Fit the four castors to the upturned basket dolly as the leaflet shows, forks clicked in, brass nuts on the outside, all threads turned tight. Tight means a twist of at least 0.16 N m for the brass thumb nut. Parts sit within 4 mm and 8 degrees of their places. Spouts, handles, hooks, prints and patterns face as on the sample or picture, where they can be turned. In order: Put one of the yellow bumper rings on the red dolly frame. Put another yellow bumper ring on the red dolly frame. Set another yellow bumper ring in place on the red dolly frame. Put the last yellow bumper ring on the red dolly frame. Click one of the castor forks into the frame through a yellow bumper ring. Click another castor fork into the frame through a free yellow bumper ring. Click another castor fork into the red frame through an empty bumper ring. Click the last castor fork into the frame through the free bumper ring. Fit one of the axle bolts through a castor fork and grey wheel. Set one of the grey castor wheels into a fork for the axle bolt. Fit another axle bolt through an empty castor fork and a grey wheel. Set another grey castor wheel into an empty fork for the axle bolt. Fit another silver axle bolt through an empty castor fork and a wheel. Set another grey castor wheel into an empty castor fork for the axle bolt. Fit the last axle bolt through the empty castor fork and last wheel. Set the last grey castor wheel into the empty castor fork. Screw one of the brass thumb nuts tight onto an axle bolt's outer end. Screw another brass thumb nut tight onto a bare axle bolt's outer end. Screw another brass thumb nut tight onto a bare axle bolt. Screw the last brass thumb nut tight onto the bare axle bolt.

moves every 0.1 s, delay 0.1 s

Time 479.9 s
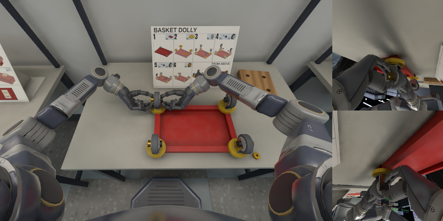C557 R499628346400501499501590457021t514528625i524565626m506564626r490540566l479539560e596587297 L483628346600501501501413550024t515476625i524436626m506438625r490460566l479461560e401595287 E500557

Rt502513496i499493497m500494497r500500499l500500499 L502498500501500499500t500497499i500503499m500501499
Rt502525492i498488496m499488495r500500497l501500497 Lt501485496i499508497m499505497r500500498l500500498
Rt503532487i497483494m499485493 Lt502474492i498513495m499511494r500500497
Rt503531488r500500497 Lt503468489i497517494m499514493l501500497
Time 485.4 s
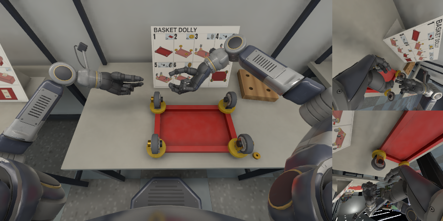C557 R507597347400500499500591458029t515525624i524569625m506569626r490540566l479539560e605573296 L475596346600500500500413451030t515476624i524431625m506431625r490460566l478461559e389597265 E500557

hold
B500497500
B498489500
B496477500
B495465500
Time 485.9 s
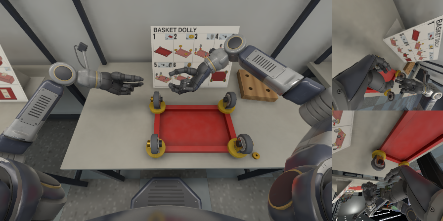C557 R508597347400500499500590457029t515525624i524569625m506569626r490540566l479539560e607573295 L475597346600500500500413451030t515476624i524431625m506431625r490460566l478461559e390597265 E500557

B494454499
B492446499
B491440499
B491437500
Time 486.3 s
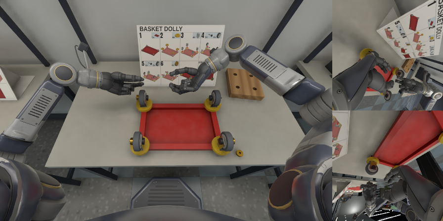C557 R508597347400500500500590457029t515525624i524569625m506569626r490540566l479539560e606573295 L476596346600500500500413451030t515476624i524431625m506431625r490460566l478461559e390596265 E500557

B491437500
B491439499
B492443499
B493449500
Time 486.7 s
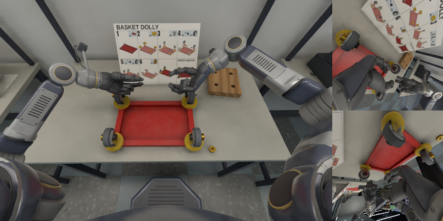C557 R507597347400500499500591457029t515525624i524569625m506569626r490540566l479539560e605573296 L475596346600501500501413451030t515476624i524431625m506431625r490460566l478461559e389597265 E500557

B494457500
B495467499
B497479499
hold
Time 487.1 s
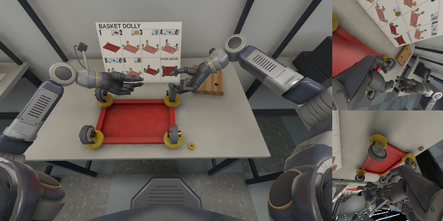C557 R507597347400500499500591457029t515525624i524569625m506569626r490540566l479539560e604573296 L474596346600501500501413451030t515476624i524431625m506431625r490460566l478461559e388597265 E500557

hold
hold
hold
hold
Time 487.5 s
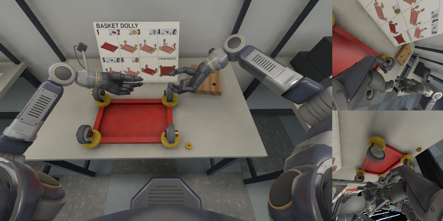C557 R507597347400500499500590457029t515525624i524569625m506569626r490540566l479539560e606573296 L475597346600500500500413451030t515476624i524431625m506431625r490460566l478461559e390597265 E500557

hold
hold
hold
hold
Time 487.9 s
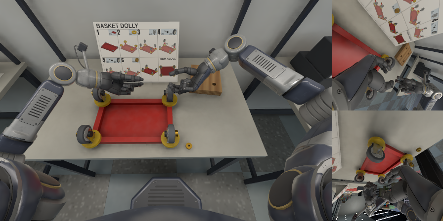C557 R507597347400500499500591458029t515525624i524569625m506569626r490540566l479539560e605573296 L475596346600501500501413451030t515476624i524431625m506431625r490460566l478461559e389597265 E500557

R501498497501499499500t500494500i500505500m500506500
R502497494503497498500
R504494490506494497500
R506491487508492495500
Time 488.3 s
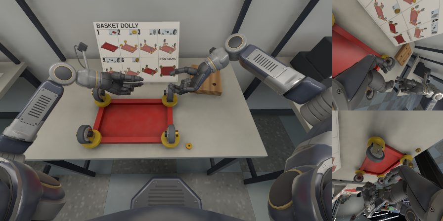C557 R508596346400501497502591459037t515521624i524572625m506573626r490540566l479539560e606572296 L475596346600500500500413451030t515476624i524431625m506431625r490460566l478461559e389597265 E500557

R507489484511490493500
R507488482512488493500
R507488480512487493500
R508489480512488492500
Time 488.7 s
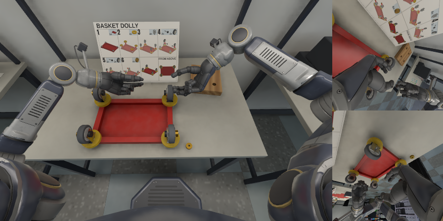C557 R510592339402512484516595475040t515519624i524574625m506575626r490540566l479539560e608566295 L475596346600500500500413451030t515476624i524431625m506431625r490460566l478461559e389597265 E500557

R508491479512488492500e505478497
R508492479512487492500e505480497
R508494479512487492500e505486495
R507496478513488493500e506486493
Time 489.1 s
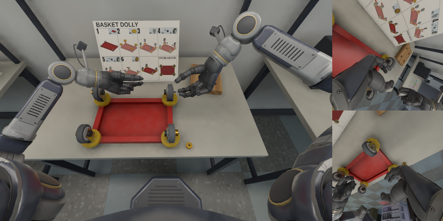C557 R514588330409528469530595497040t515519624i524574625m506575626r490540566l479539560e610556293 L475595346600500500500413451030t515476624i524431625m506431625r490460566l478461559e389596266 E500557

R507499477512488493500
R508498478512488492500
R507499479512488492500
R506501479512487492500
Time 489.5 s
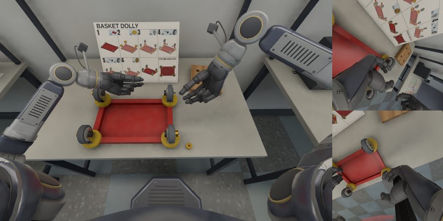C557 R518589320420544461539590521040t515519624i524574625m506575626r490540566l479539560e612551290 L475597346600500500500413451030t515476624i524431625m506431625r490460566l478461559e389597265 E500557

R506505482512487492500
R505510485512488493500
R503515488512488493500
R502518490512488492500e496493503
